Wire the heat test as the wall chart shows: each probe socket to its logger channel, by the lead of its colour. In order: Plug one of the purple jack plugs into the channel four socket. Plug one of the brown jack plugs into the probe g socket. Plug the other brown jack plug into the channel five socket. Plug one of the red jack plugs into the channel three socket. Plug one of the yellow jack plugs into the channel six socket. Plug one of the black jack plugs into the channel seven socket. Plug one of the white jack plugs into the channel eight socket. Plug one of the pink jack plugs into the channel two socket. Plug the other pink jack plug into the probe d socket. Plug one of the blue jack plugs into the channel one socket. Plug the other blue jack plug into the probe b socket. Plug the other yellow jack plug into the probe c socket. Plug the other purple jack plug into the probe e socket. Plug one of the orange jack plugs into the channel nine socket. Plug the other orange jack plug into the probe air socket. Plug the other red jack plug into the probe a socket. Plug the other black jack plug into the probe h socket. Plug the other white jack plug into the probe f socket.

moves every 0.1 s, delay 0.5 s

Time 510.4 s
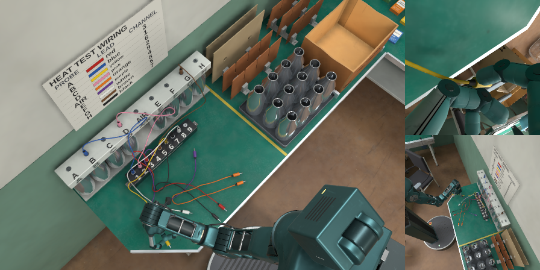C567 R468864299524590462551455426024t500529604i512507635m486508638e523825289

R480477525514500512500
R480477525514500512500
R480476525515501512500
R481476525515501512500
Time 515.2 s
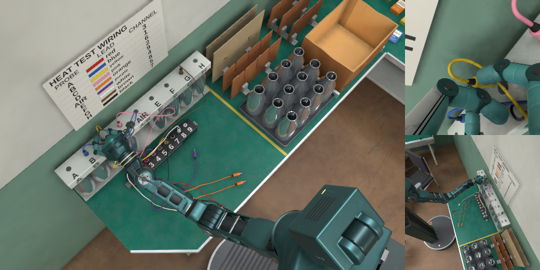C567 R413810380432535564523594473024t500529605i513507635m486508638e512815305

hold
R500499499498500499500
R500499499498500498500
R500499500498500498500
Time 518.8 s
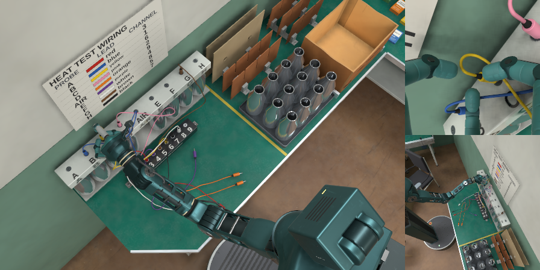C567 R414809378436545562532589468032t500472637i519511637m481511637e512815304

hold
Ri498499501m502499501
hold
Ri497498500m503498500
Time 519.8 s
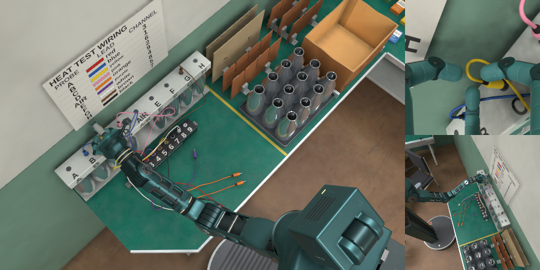C567 R413809380436545562532589468023t500479636i516509637m484509637e510814305

Ri496498498m503498499
Ri496498498m503498499
Ri496498498m503498499
Ri497498498m503498499
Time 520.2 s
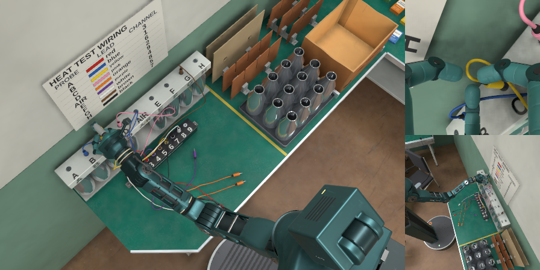C567 R413809380437545562532589468017t500479636i512507636m487507636e510814305

Ri497498498m503498498
R500505501i497498498m503498498
R500511501
R500516501i497498498
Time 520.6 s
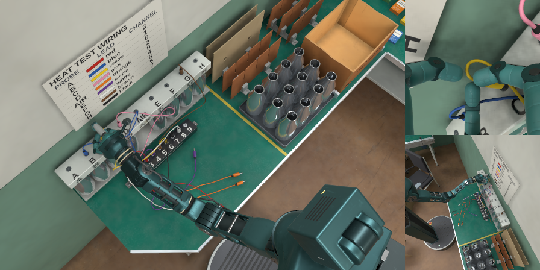C567 R413809380437545562532589468011t500479636i508505634m491505635e510814305

R500520500m503498499
R500521501
R499520502i497498499
R499517503i497498500m503498500
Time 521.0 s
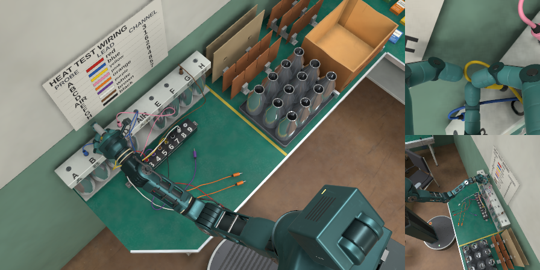C567 R413810380436545563532589468009t500479636i507504634m492505634e510814305

R500516502499500498500
R500512502
R499506502
R499504502
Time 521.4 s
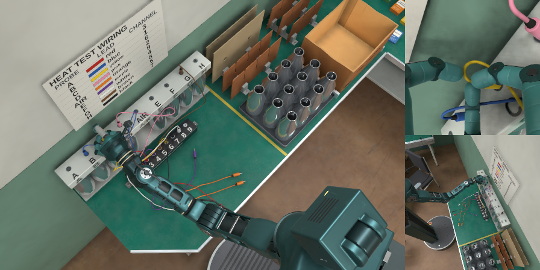C567 R413812380436544563531590469009t500479636i507504633m492505633e511814305

hold
hold
R501503501t500504500i506504502m494503502
R501501500t500500501i514508503m488507502
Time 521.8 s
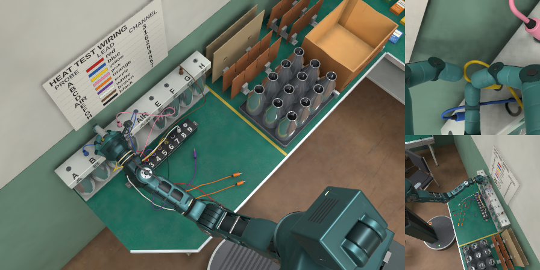C567 R413812380436544563532590469009t500479636i507504634m492505634e511814305

R506500495t500499500i516509503m486508502
R512496488i509505501m491505501
R520495480i502501500m498501500
R525493476i498499500
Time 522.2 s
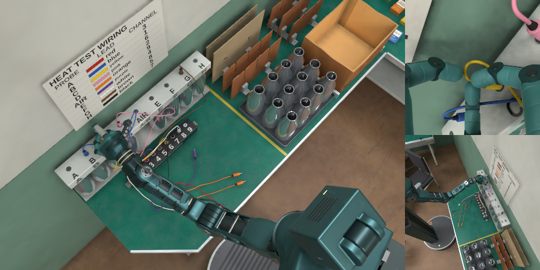C567 R413811380436545563532589469009t500480636i507504634m492505635e511814305

R526494475499500501500i498499500m502499500
R526496477497502502500
R530500483490507508500
R534504489482512514500
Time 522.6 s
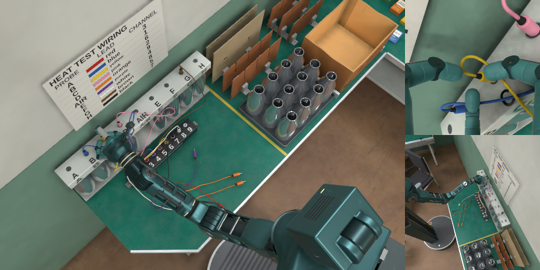C567 R418810375436545562532589468029t500479636i520512637m480512637e515818302

R535509496478516518500
R534512501477519521500
R532514504478521522500
R531516505480522523500
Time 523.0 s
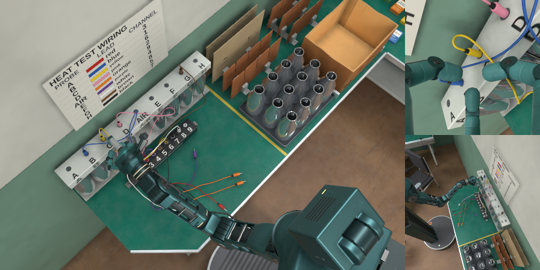C567 R430809365436546562526588461027t500479636i518511637m481511637e525825295

R530519506481522523500
R530520506482522523500
R530521506483523523500
R529522505483524523500
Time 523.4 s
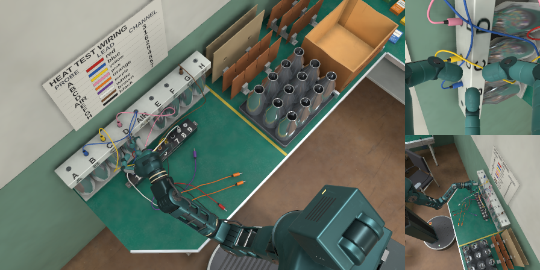C567 R446814364438548562486572431026t500479636i518511637m481511637e532828290

R528524504483524523500
R528525504484524523500
R527525503485524522500
R526524503485524522500
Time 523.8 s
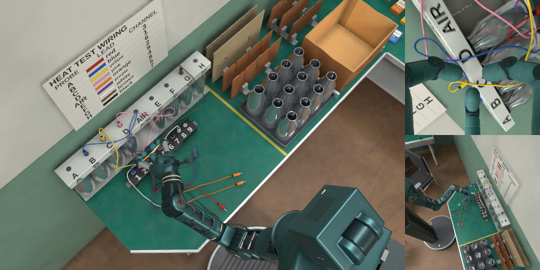C567 R459822367443545569442538428026t500479636i518511637m481511637e536830288

R525524503485525522500
R524525503485525522500
R522525504486525522500
R521524506486526521500
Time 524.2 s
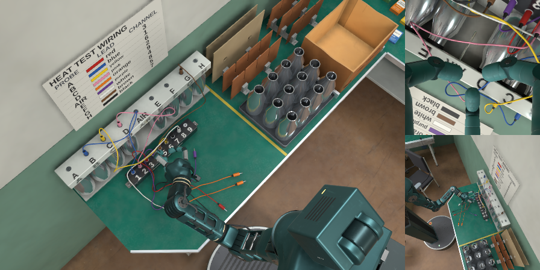C567 R472833368454544577413496450026t500479636i518511637m481511637e538830287

R519523507485526521500
R517523508485526520500
R514522510485526520500
R512522512484526520500
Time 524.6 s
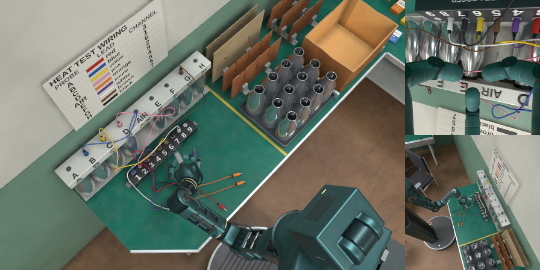C567 R483844370469548582410458490026t500479636i518511637m481511637e539830289

R510521514483527519500
R509520514483526518500
R506517513483525517500
R504515511483523515500
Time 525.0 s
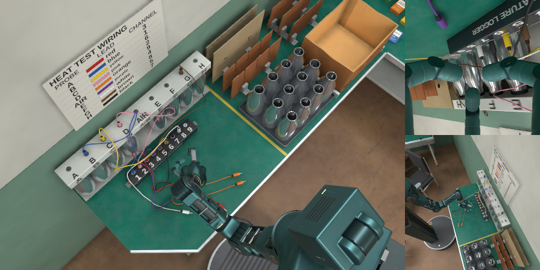C567 R491855373485559579432435535026t500479636i518511637m481511637e537829294

R502511508486518512500
R501507504490512508500
R500503501495506504500
hold
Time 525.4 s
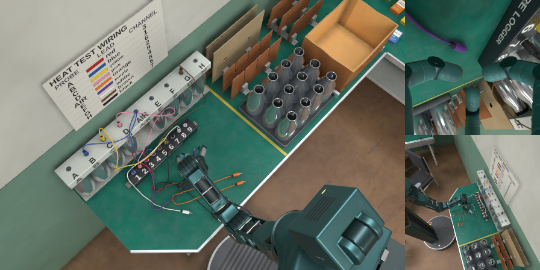C567 R495864379496575566473435571026t500479636i518511637m481511637e534826304

hold
hold
Rt500508508
Rt500509506
